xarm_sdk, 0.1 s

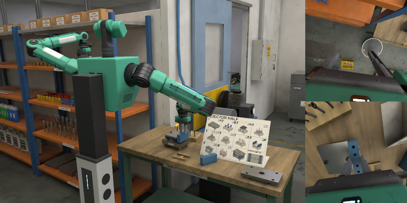R 534 -233 134, 2 0 -100, -9 -100 -1, 28. L 302 503 642, 0 0 -100, 0 -100 0, 110. Base. Camera -1069 -1122 773, 79 57 -22, 58 -82 -4
right.set_servo_cartesian([534.2, -233.1, 133.5, -179.7, -1.0, -5.2])
right.set_gripper_position(215)
left.set_servo_cartesian([301.6, 503.3, 642.5, 179.9, 0.1, 0.0])
left.set_gripper_position(850)
base.move(0.0, 0.0, 0.0)

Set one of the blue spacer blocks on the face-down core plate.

right.set_servo_cartesian([533.4, -233.2, 132.5, -179.7, -1.0, -5.2])
right.set_gripper_position(0)
left.set_servo_cartesian([300.9, 503.7, 642.5, 180.0, 0.1, 0.0])
base.move(0.0, 0.2, 0.0)
